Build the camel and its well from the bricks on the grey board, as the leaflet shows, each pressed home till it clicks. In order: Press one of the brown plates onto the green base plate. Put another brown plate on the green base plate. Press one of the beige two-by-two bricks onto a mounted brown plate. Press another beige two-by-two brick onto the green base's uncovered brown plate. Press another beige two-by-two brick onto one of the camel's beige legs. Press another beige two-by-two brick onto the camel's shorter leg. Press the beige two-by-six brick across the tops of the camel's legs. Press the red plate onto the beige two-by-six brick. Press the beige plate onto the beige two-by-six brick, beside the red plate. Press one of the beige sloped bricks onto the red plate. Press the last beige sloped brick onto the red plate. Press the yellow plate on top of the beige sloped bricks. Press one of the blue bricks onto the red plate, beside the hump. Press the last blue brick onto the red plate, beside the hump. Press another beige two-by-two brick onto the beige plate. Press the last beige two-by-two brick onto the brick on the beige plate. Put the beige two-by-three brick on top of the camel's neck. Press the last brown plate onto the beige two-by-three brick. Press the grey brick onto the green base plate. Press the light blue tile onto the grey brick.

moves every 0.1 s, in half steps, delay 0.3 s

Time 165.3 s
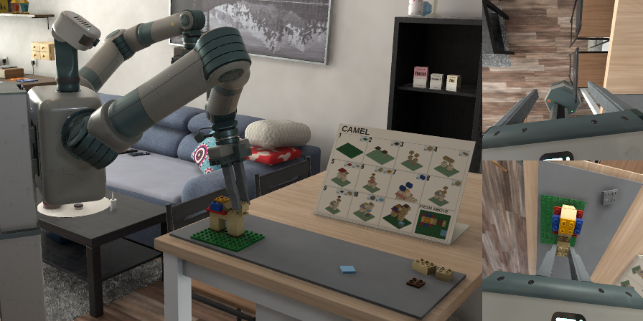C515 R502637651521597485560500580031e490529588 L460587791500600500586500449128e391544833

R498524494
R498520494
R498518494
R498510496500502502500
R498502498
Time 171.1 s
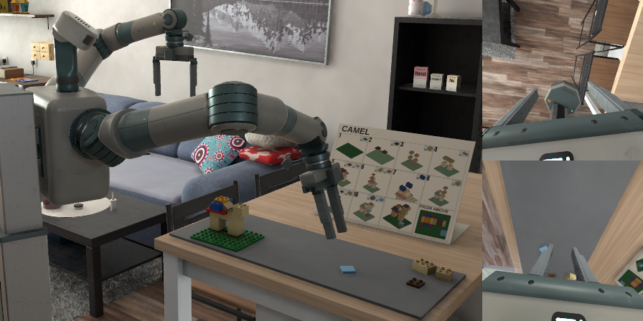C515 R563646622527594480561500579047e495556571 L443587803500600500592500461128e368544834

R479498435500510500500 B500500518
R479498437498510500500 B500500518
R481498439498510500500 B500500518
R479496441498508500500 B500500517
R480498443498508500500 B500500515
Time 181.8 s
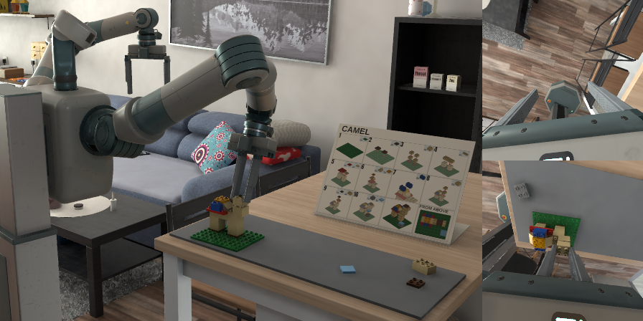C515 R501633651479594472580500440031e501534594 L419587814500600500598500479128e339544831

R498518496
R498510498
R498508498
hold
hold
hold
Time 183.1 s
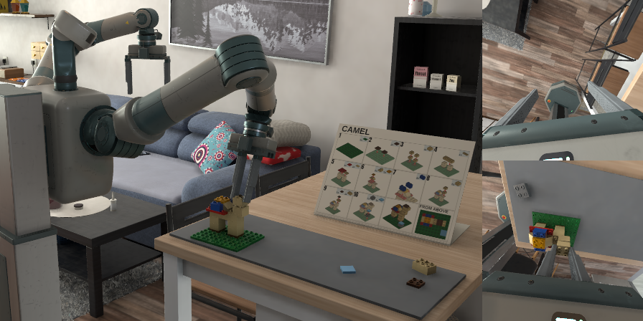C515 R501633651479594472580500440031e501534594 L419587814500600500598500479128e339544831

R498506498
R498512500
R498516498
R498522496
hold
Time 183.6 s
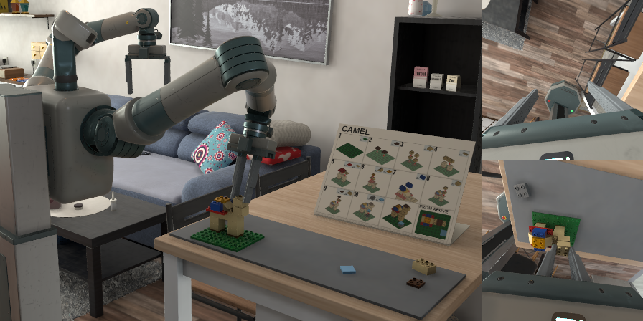C515 R501633651479594473580500440031e500534593 L419587814500600500598500479128e339544831

hold
R498508496
R496502498
R496500498
hold
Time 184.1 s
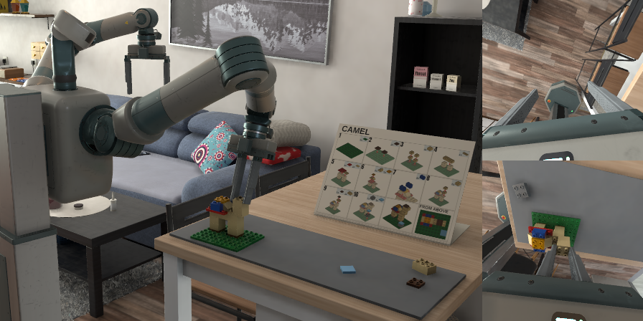C515 R501634651479594472580500440031e501534593 L418587814500600499598500479128e339544831

hold
hold
hold
R498500498500500500516
hold
hold
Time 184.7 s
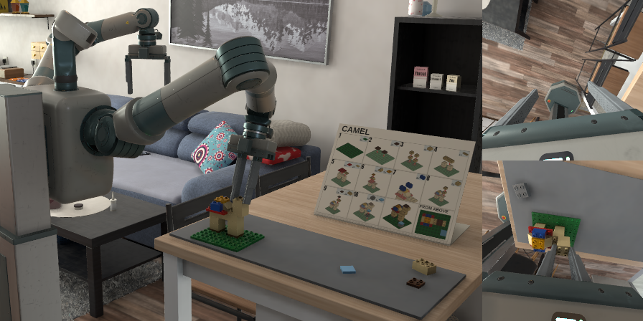C515 R501634651479594473580500440031e501534593 L419587814500600500598500479128e339544831

R498498500
R498486500
R496464500
R506438496500494498500
R521416489502484498500
R549424476502474498500
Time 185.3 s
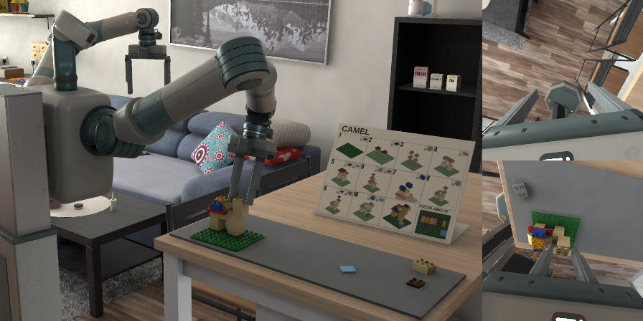C515 R501634651479594473580500440047e501534593 L419587814500600500598500479128e339544831

R584456460502468500500
R610494449500466500500
R625520441500464500500
R629534440500464498500
R627538440500464498500
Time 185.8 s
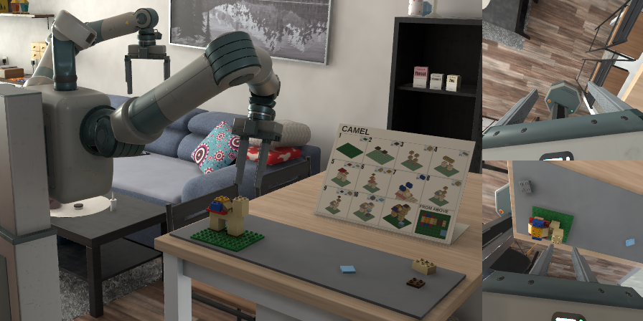C515 R506621649483594472585500447047e496532588 L419587814500600499598500479128e339544831

R627540440500464496500
R625540441502464496500
R627540442502464496500
R629540442502464498500
R629540442500464498500
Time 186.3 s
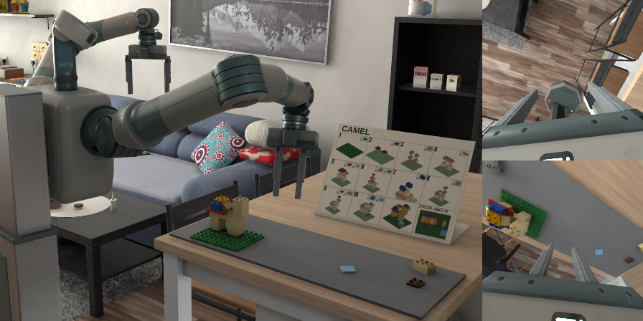C515 R534627636490595470596501472047e499544584 L419587814500600500598500479128e339544831

R629540442500464498500
R627540444502464496500
R627538444502464496500
R627538444502464496500
R627538444502464498500
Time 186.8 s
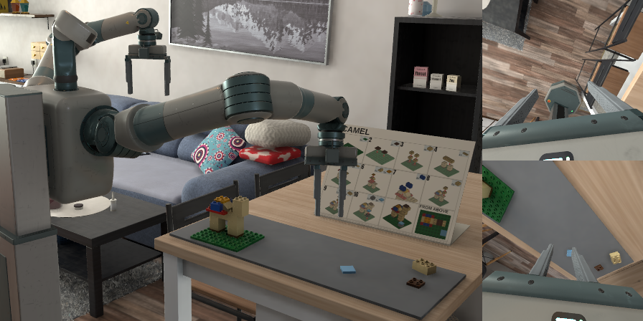C515 R560635624498595470600501497047e504552584 L419587814500600500598500479128e339544831

R629540444502462498500
R629540446502462498500
R627538446502462496500
R622536447502464496500
R610532453502464496500
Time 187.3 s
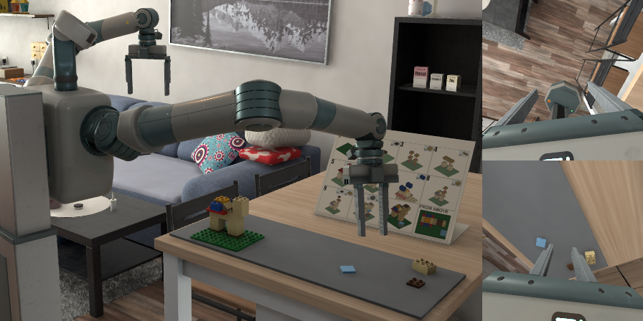C515 R586643612505596473598501522047e510557590 L419587814500600500598500479128e339544831

R592528462500464496500
R565520475500470498500
R537510486500480498500
hold
hold
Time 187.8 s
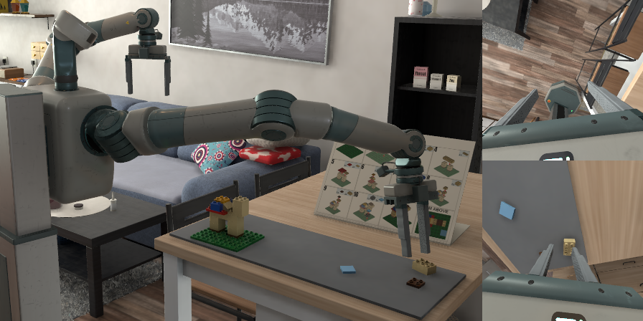C515 R610651602511597477589501546047e520566604 L419587814500600500598500479128e339544831

hold
hold
hold
hold
R496496502
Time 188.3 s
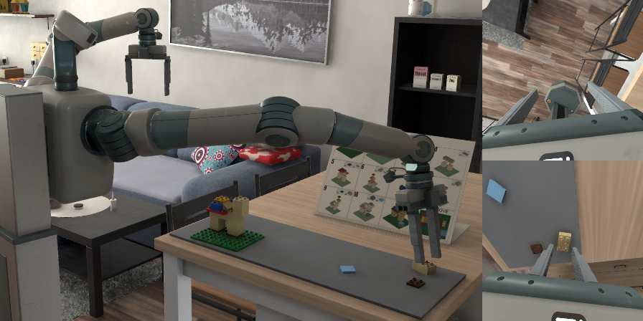C515 R615652600513597478585500553047e522569608 L419587814500600500598500479128e339544831

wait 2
R496508502
R496522502
R496530502
R496526500
R496514500
R496506500
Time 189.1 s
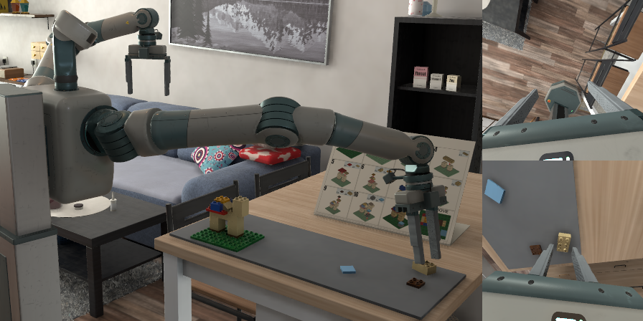C515 R615654600514597478585500553047e522570608 L419587814500600500598500479128e339544831

hold
hold
hold
R496496500500500500460
R496496500500500500460
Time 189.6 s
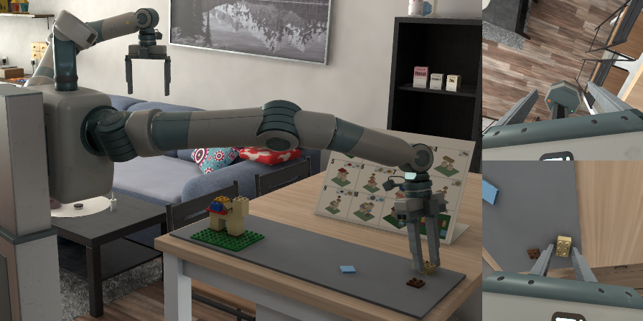C515 R615658600514597478585500553047e523572609 L419587814500600500598500479128e339544831

R496496500500500498469
hold
R496494500500502500500
R494482502500516500500
R488468503500532500500
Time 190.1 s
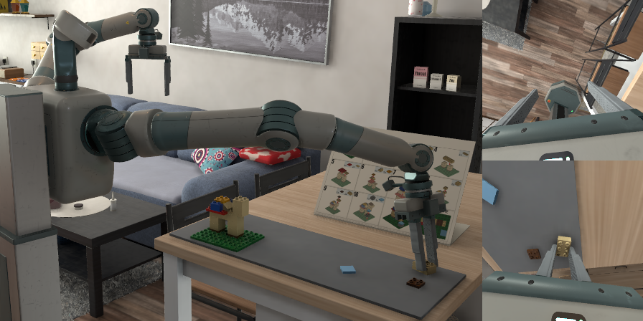C515 R615658600514597478585500553031e523572609 L419587814500600500598500479128e339544831

R474456509500544500500
R453452516500550500500
R433454521500550500500
R423458527500550500500
R415466528500550500500
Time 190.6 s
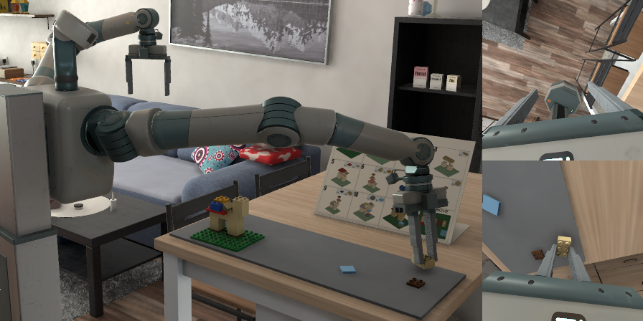C515 R613654601510597476593500538031e523570610 L419587814500600500598500479128e339544831

R412470532500552502500
R412474534500552502500
R412474534500552502500
R412474534500552502500e479464483
R412474534500552500500e477462483
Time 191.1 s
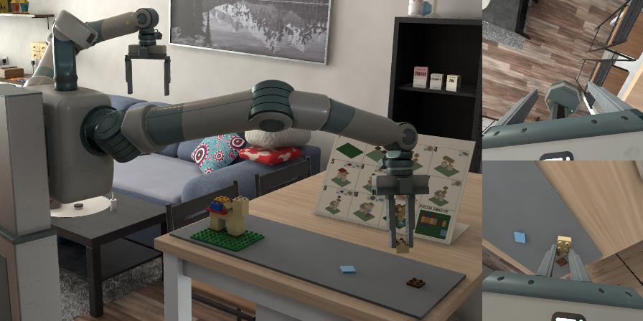C515 R598647607501597474600499503031e518559603 L419587814500600500598500479128e339544831

R412474534500552500500
R414476534500552500500
R414476534502552502500
R414476534502552502500
R414476534500550502500
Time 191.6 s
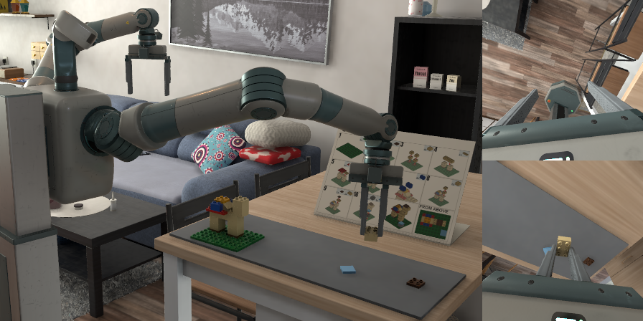C515 R581642614492597475594499467031e512551598 L419587814500600500598500479128e339544831

R412474536500550502500
R412474536500550500500
R414474536500552500500
R414476536500552500500
R414476536502552502500
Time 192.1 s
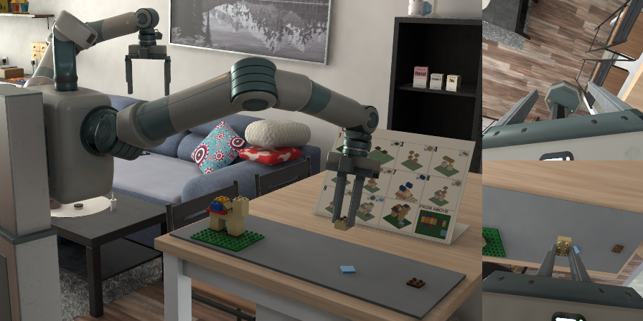C515 R564638622484597480576499435031e507545593 L419587814500600500598500479128e339544831

R416476536502552502500
R416476536500552502500
R416476538500552500500
R416476538500550500500
R416474538500550500500
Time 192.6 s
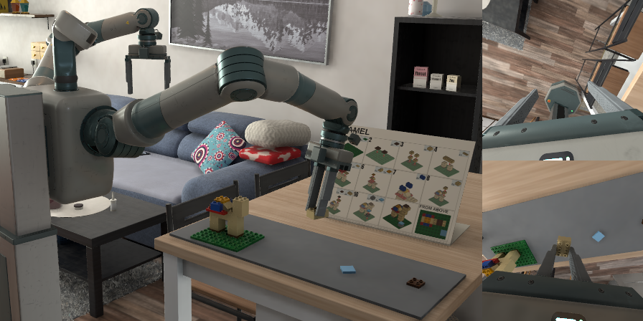C515 R547633630478597488548500412031e500539588 L419587814500600500598500479128e339544831

R416474536502550500500
R416476536502552502500
R416476536502552502500
R418476536500552502500
R418476538500550500500
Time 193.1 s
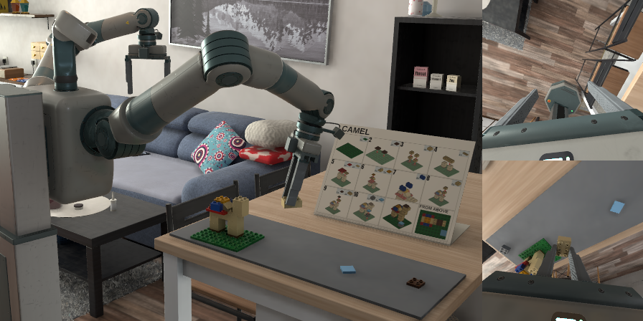C515 R530629638475597496513500401031e492531585 L419587814500600500598500479128e339544831

R418478538500550500500
R418480538500550500500
R420484535502552502500e452460500
R426492533502552500500e458480488
R441504527502550500500e471490487
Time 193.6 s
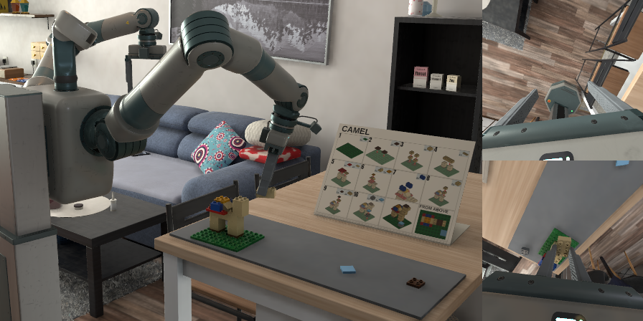C515 R514624646475597505477500403031e482521584 L419587814500600500598500479128e339544831

R457516520500548500500e485502485
R475520511500534502500e499512484
R488520505e511522482
hold
hold
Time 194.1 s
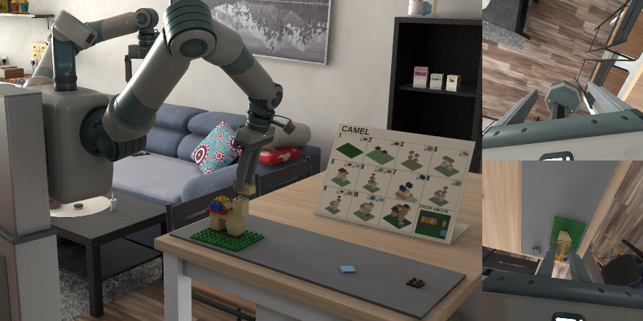C515 R502625652479597514444500417031e473516583 L419587814500600500598500479128e339544831

R498500500500500498500
hold
hold
hold
R498498498
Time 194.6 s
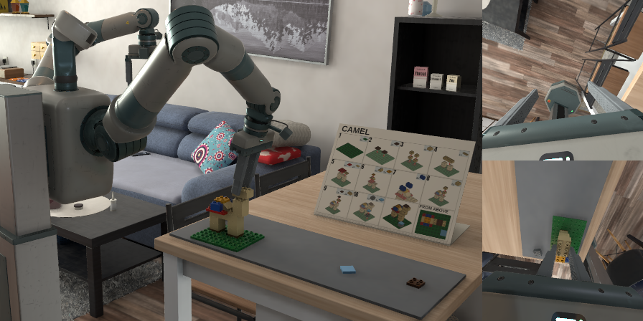C515 R501627652479597515440500420031e474519580 L419587814500600500598500479128e339544831

hold
R498498496
R500500496
hold
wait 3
R496500500
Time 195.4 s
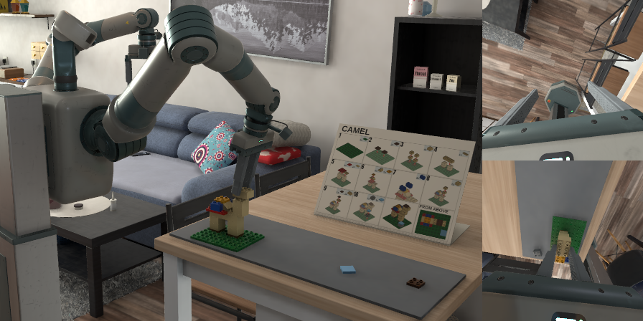C515 R501627652480597515440500420031e474519580 L419587814500600500598500479128e339544831

R498502500
R498506500
R498508498
R498512498
R496514498
R496518498
R496522496500500500500
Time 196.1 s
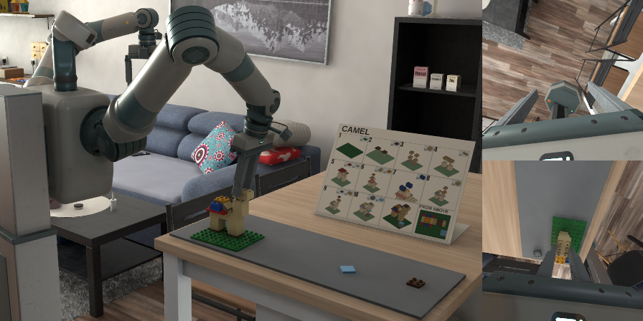C515 R501628652480597515440500420031e474519580 L419587814500600500598500479128e339544831

R494520496
R496516496
R496508498
R498502498
R498500498
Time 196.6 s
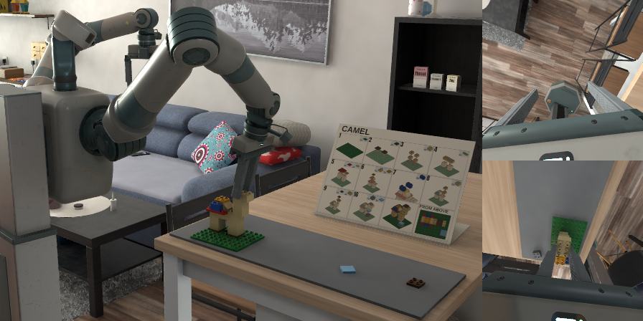C515 R501629652479597516440500420031e475520580 L419587814500600499598500479128e339544831

hold
hold
hold
R498498498498500500516
hold
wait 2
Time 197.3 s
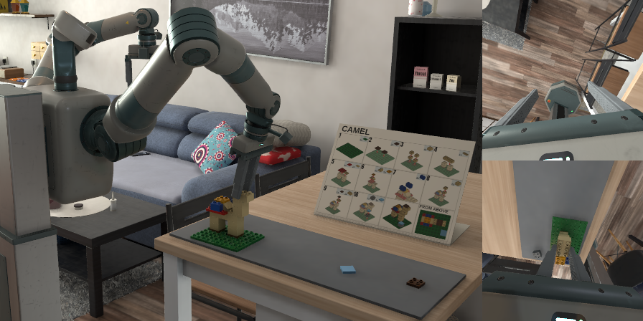C515 R501629652479597516440500420031e475520580 L419587814500600500598500479128e339544831

R510502490500492498500
R535506472496478494500
R566512451494464490500
R595518430493456488500
R612520419495454488500
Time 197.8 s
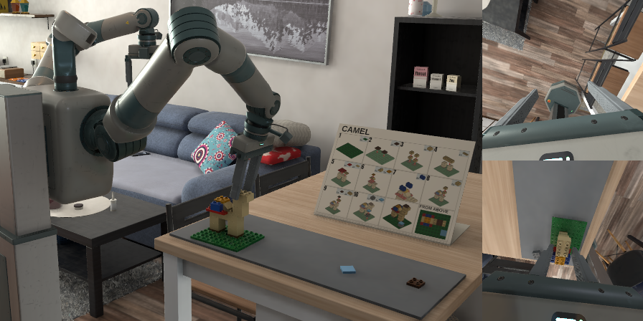C515 R502629651479597515440500420047e475520580 L419587814500600500598500479128e339544831

R620522413495454488500
R622520413495454486500
R624520413495454486500
R624520413497454484500
R624520413497452484500
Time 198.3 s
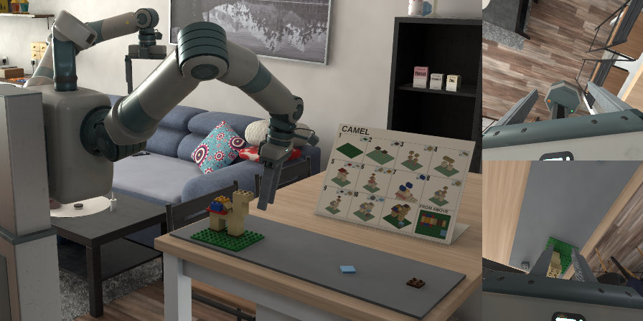C515 R520633639483598507466501406047e481528577 L419587814500600500598500479128e339544831

R624522413499452484500
R626520415499452484500
R626520417499454484500
R626520417501454484500
R624520417501454484500
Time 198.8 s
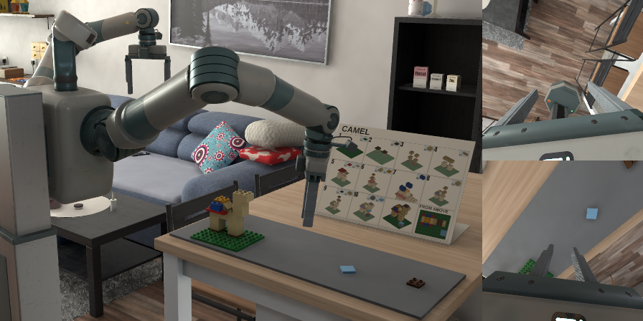C515 R546638621492600501498501400047e487540573 L419587814500600500598500479128e339544831

R624518417503452484500
R617516423503454484500
R605516433505460486500
R595514440505464488500
R578512449502470490500
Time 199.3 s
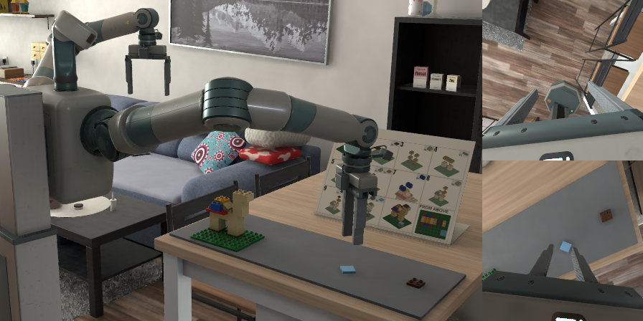C515 R569642606500600501528501404047e494555571 L419587814500600500598500479128e339544831

R562512457502476492500
R548512464502480492500
R541510470502482492500
R541510472502484494500e532488545
R541512474502482494500e540482556
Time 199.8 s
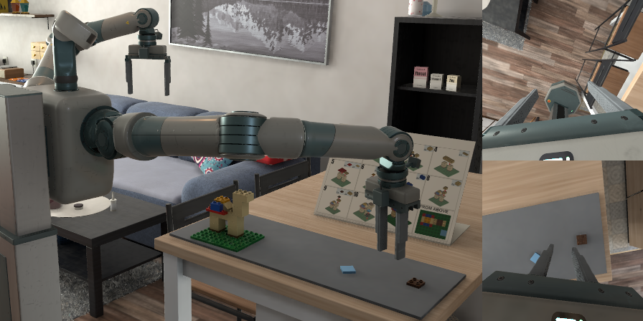C515 R591646592507600506554501416047e502571574 L419587814500600500598500479128e339544831

R541522478504474492500e542496556
R539530480506468490500e536514552
R527526485504472490500e528516535
hold
hold
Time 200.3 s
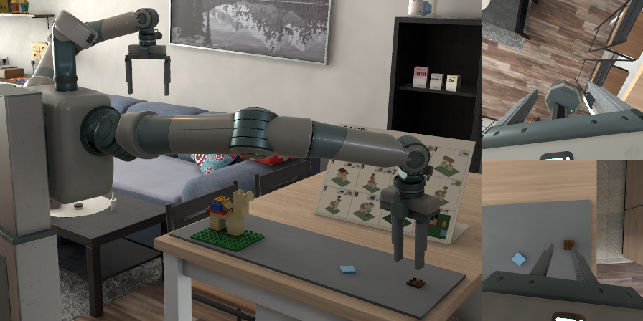C515 R599649586509599509563501423047e509570583 L419587814500600500598500479128e339544831

hold
hold
R496498500
hold
hold
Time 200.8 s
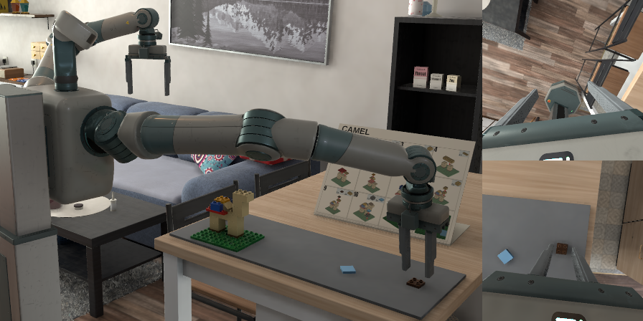C515 R604653584512598512574499433047e512572587 L419587814500600500598500479128e339544831

R496516502502500500500
R496532502
R496540502
R496532502500500500500
hold
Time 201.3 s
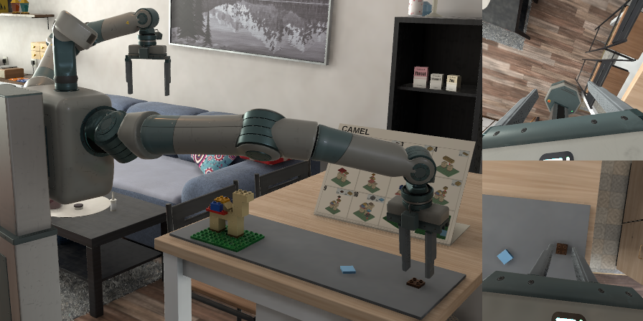C515 R604653584512598513574499432047e512573587 L419587814500600500598500479128e339544831

R496504500
R496498500
hold
hold
hold
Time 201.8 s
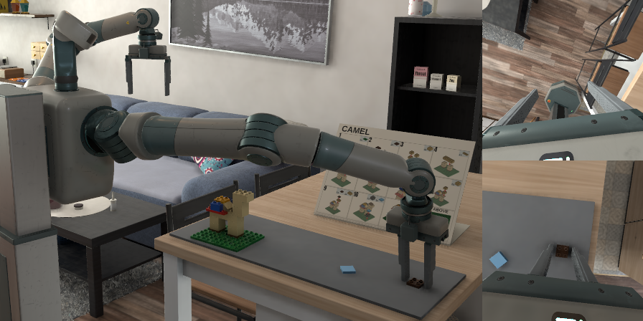C515 R604660584512598513574500432047e513575588 L419587814500600500598500479128e339544831

hold
R494496502
R494494504
hold
hold
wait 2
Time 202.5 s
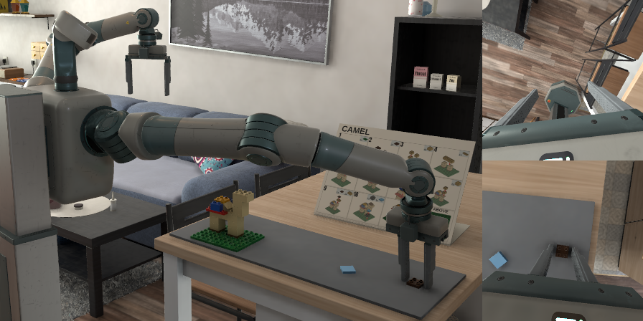C515 R604660584512598513574500432047e513575588 L419587814500600500598500479128e339544831

R494496500500500500460
R494496500500500500460
R494496500500500500460
R496496502500500500490
R492486504500492500490
R486464507500476500490
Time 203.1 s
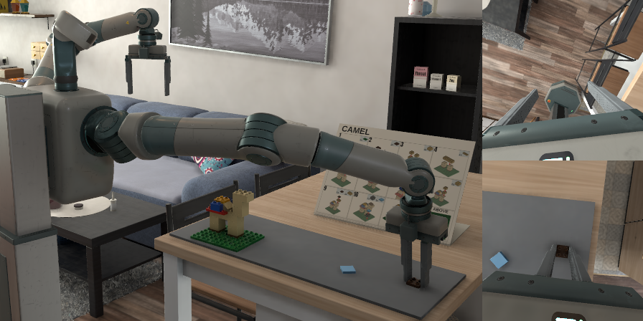C515 R604659584512598513574500432031e513575588 L419587814500600500598500479128e339544831

R475454513500468500500
R467456517500470500500e476494465
R463466520500478500500
R463472520500482500500
R461476522500484500500
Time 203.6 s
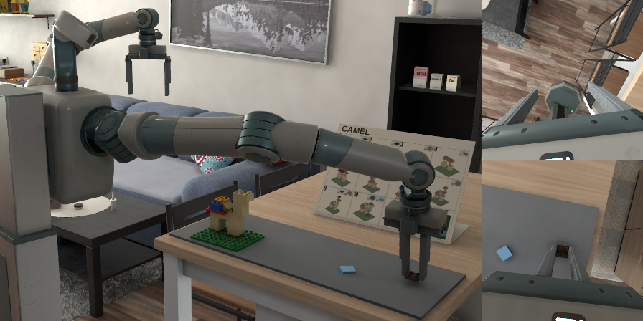C515 R602656585510598514580500440031e512574586 L419587814500600500598500479128e339544831

R461478522500484500500
R463478520500486500500
R465482518500488500500e481518473
R469486517500490500500e485516479
R471486519500490500500e485502483
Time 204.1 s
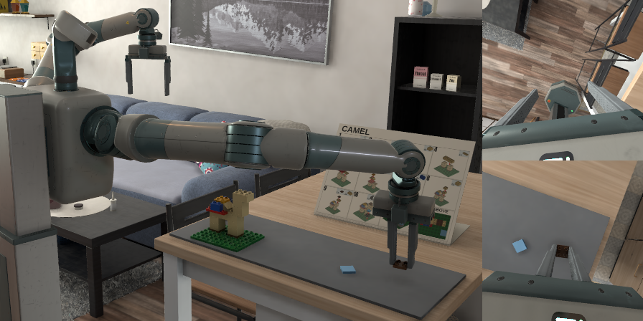C515 R595650590508598515588500453031e505576576 L419587814500600500598500479128e339544831

R471488519500490500500e489490487
R469488515500490500500e487480487
R469488513500490500500e486472489
R471488515500490500500e488468493
R471488515500490500500e490466496
